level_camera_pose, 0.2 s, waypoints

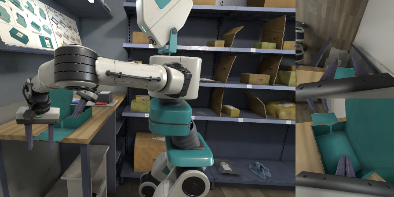R -414 320 896, -40 83 -39, -82 -14 55, 3. L -417 341 593, -19 97 18, -91 -10 -39, 56. Base. Camera 339, 1 21 98, 100 -4 0
R397580474460583461418486555003 L396585398481597518409490461056 B500500500

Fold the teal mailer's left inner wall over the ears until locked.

R397583474461584462417486555007 L395581402481596518408490461056
